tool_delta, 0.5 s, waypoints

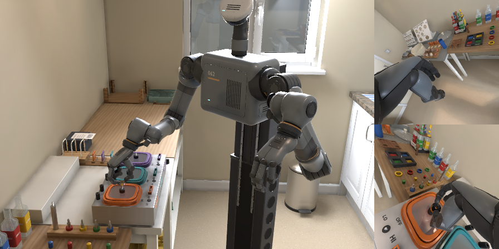R -248 766 1337, 12 98 -17, -89 3 -46, 10, tips 17 27 108, 25 63 109, 6 44 65, -13 42 58. L 215 527 929, 0 100 1, 72 0 70, 36, tips 17 -20 124, 26 -73 124, 6 -73 124, -13 -40 67. Base. Camera 1767, 0 36 93, 100 -1 0

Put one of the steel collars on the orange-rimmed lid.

R501502500505501501490t501503498i500496499m500500501r500500500 L500500500500500500501t500500500i500500500m500499500r500500500 B500500500
